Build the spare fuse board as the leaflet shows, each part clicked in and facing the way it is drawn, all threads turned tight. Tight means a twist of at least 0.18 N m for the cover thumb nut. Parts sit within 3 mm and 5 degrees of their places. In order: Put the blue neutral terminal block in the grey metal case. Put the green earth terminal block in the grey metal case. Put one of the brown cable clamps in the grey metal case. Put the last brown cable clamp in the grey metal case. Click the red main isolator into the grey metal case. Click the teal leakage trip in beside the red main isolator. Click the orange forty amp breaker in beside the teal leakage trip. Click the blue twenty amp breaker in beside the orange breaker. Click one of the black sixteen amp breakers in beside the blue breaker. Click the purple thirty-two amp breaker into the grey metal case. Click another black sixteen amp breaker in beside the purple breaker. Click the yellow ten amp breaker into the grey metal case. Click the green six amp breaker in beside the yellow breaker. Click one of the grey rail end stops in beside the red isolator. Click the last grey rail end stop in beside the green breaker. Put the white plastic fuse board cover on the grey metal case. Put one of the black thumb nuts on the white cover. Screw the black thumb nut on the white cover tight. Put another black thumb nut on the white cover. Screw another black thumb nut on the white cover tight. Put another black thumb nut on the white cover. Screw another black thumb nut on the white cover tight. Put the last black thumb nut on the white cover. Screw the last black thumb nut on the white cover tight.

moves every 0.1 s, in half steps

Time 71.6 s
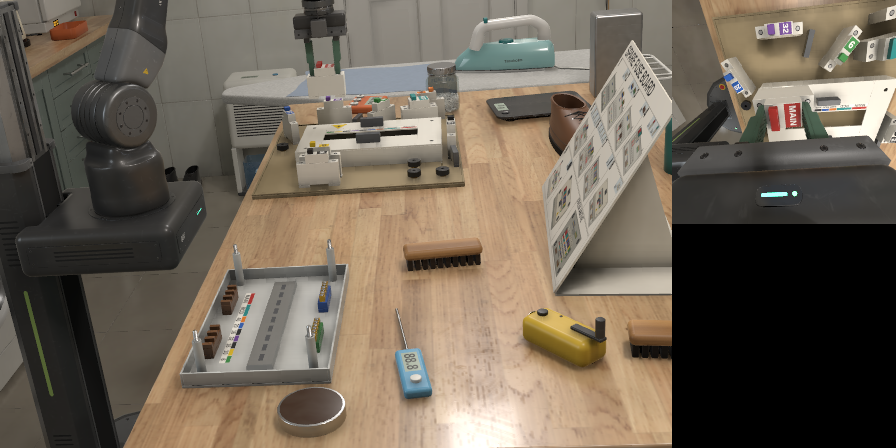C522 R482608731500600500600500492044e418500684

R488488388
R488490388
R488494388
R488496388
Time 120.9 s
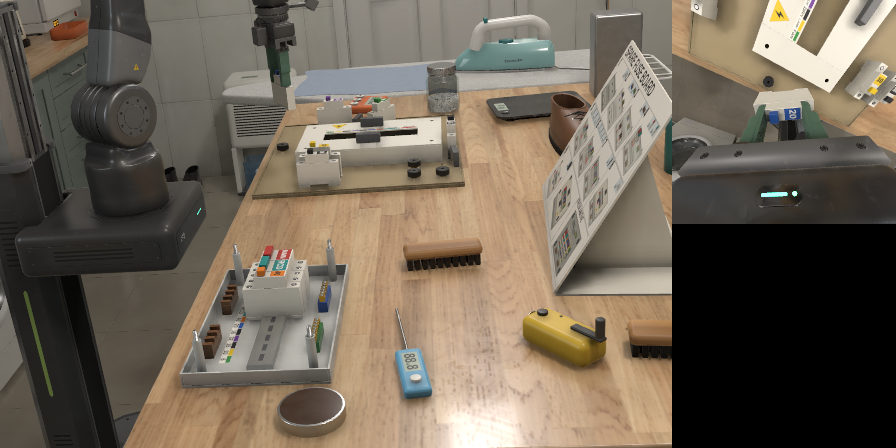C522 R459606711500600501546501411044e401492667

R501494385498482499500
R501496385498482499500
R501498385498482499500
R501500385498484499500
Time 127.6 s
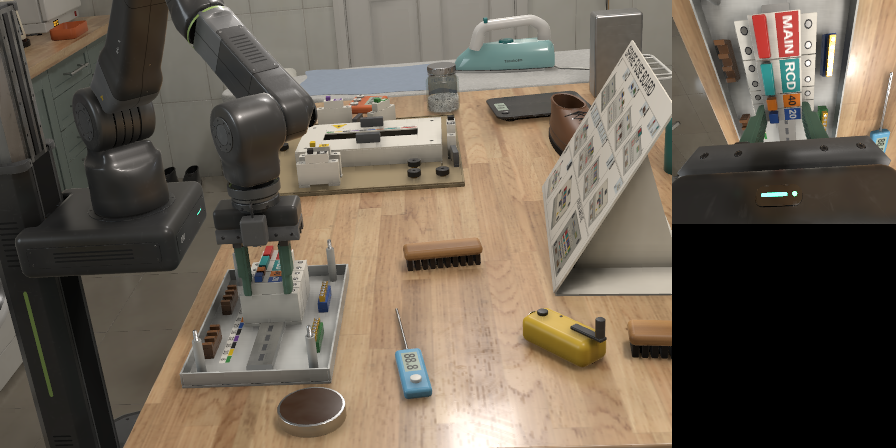C522 R463634525500600500600500491044e432518592

hold
hold
R498502503
hold
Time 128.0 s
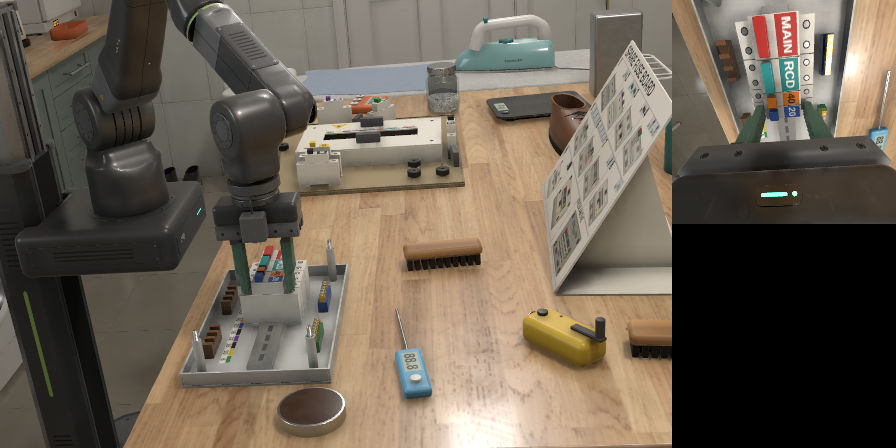C522 R463633525500600500600500491051e432518592

hold
hold
R499482502
R500464504
R499446513
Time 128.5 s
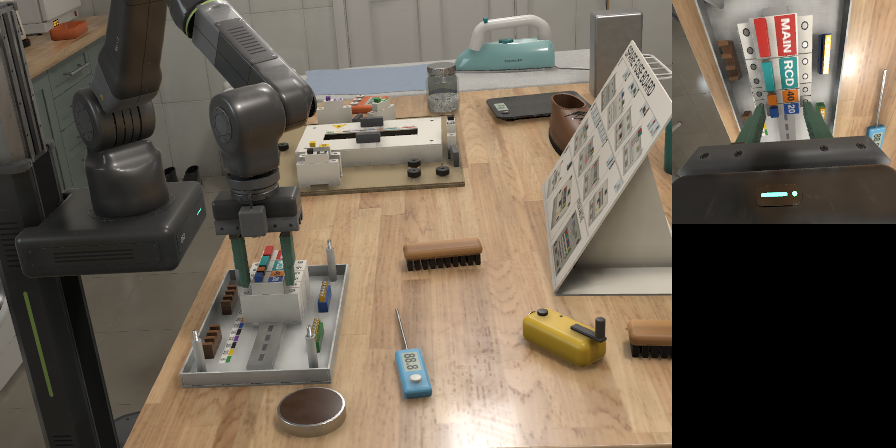C522 R463630525500600500600500491051e431516593

R501440529500498500506
R505446560
R509460591
R510472608
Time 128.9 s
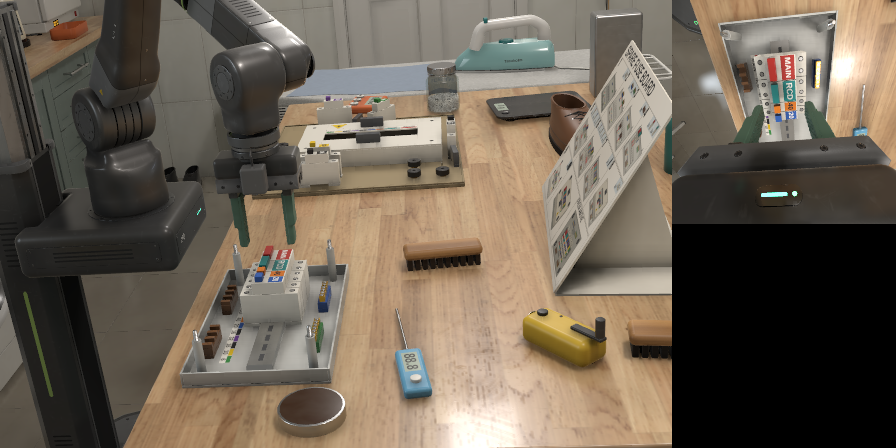C522 R465619537500600500600500492057e427508604

R511482611
R511488611
R511492611
R510494612
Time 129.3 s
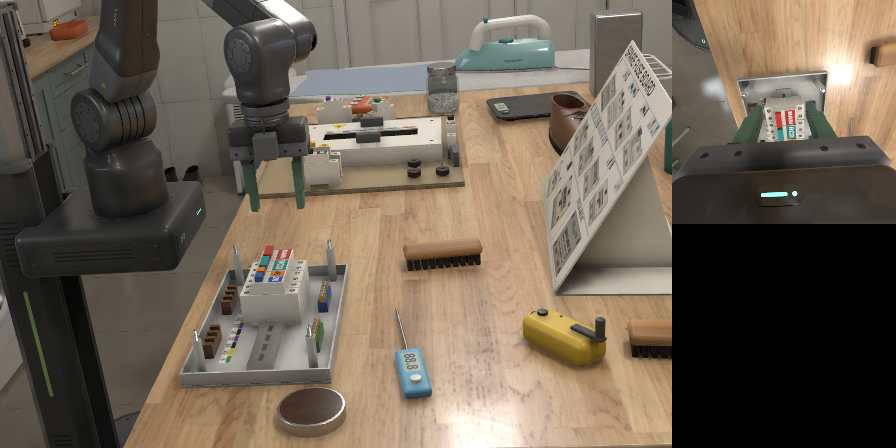C522 R467616560500600499600500491057e423500619

R510496612
R511498613
R512498612
R511498611
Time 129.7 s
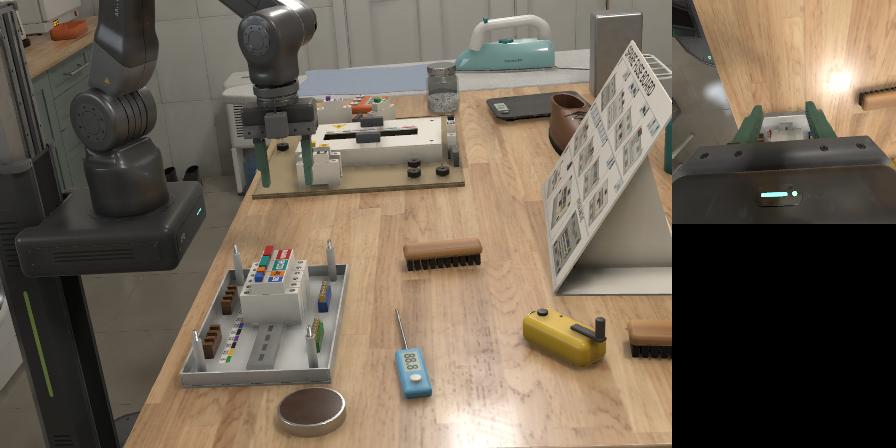C522 R470616585500600499600500491057e418496632

R511498611
R511500611
R512500612
R512500612
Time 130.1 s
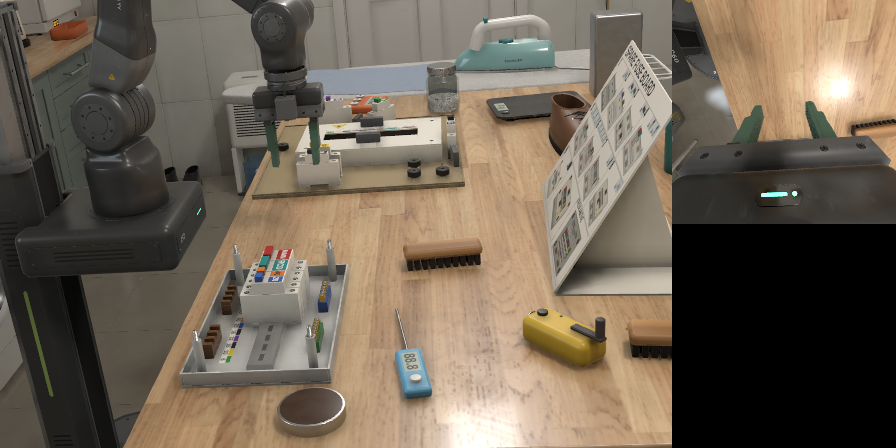C522 R472616608500600499600500491057e413493642

R511500611
R511502611
R512504612
R513506610
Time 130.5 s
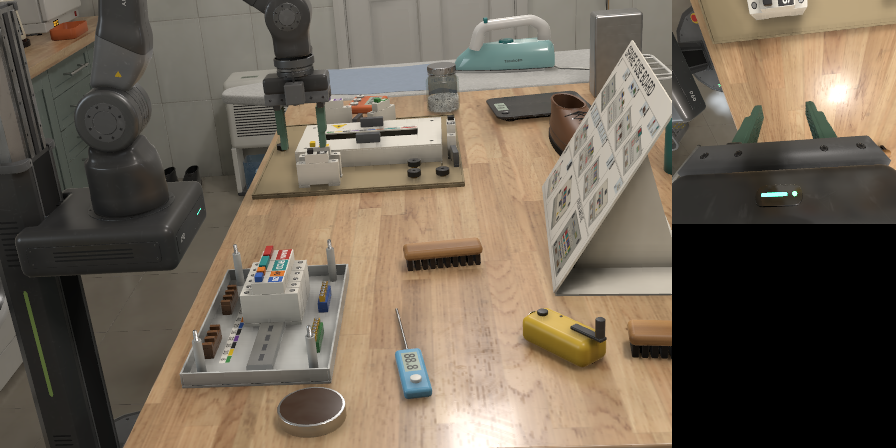C522 R474616632500600499600500491057e411492649

R513510610
R513516607
R511520599
R508524569
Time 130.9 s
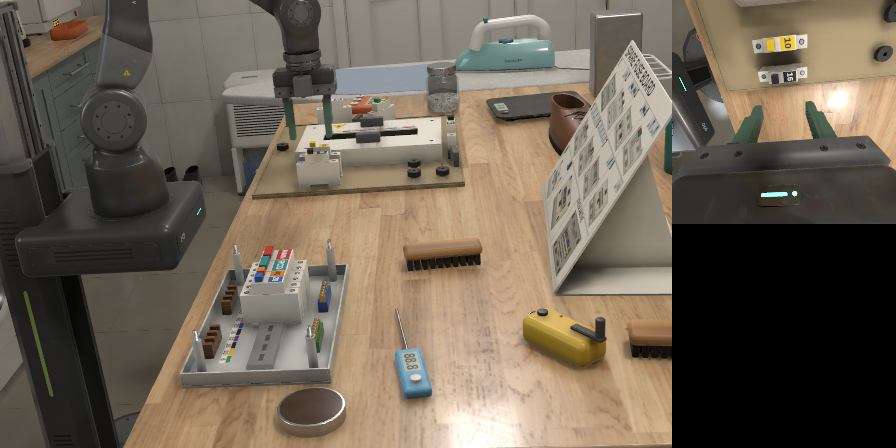C522 R476620655500600499600500491057e413493656

R506526539
R505516515
hold
hold
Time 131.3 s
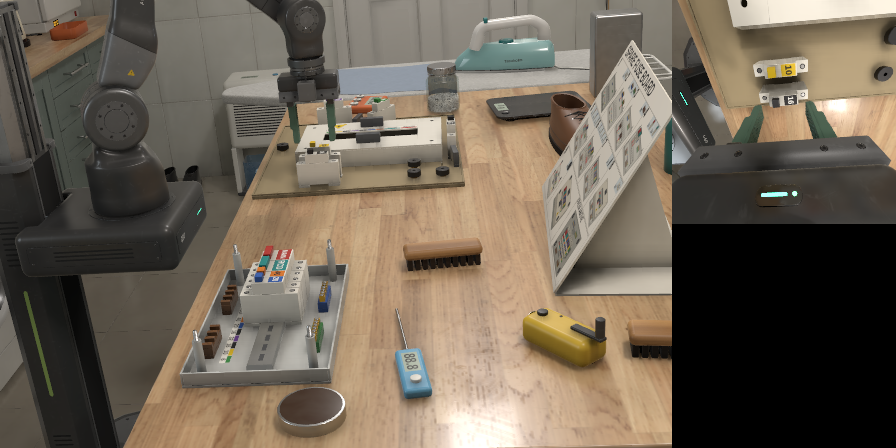C522 R477623660500600500600500491057e417494659

hold
R500500500
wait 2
R499502497
hold
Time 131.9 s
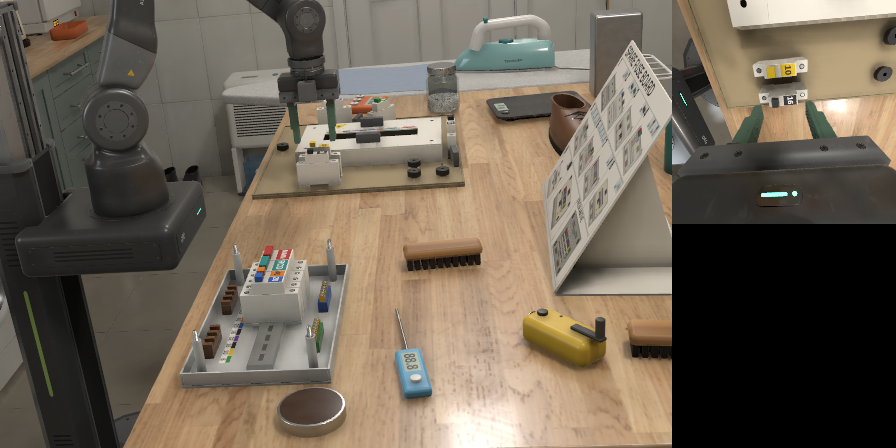C522 R477623660500600500600500491057e417494659

hold
hold
R497508501
R497522501500498500500
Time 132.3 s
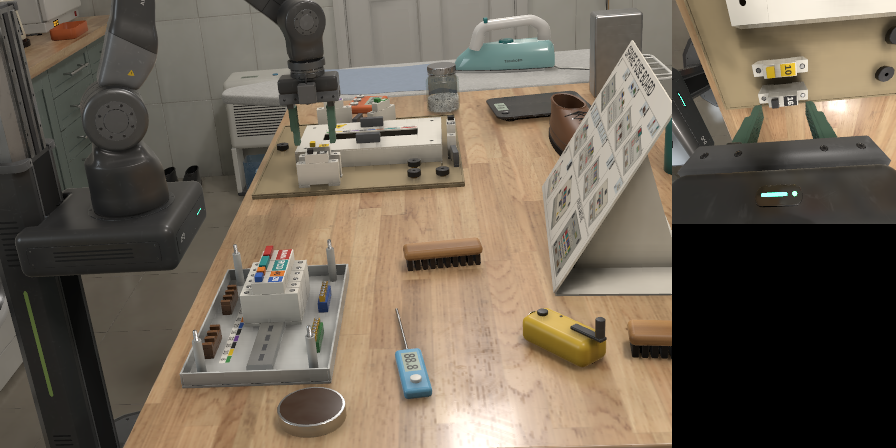C522 R477625660500600500600500492057e418494659

R497534501
R498540499
R498536499
R498526499
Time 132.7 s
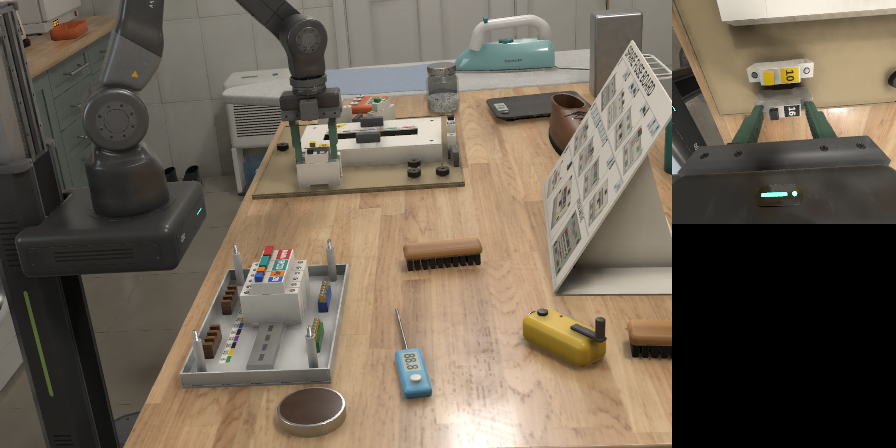C522 R477633660500600500600500492057e425497661

R497512501
hold
hold
R500498500500500500460
R500500500500500500460
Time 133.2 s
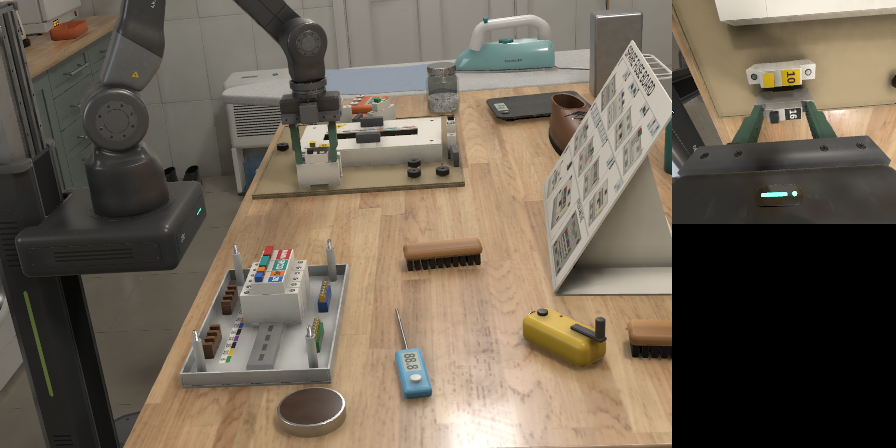C522 R477634660500600500600500492057e426498662

R498500499500500500460
hold
R498500499500500500460
R498500499500500500490
R498500499500500500490
R498500499500500500490
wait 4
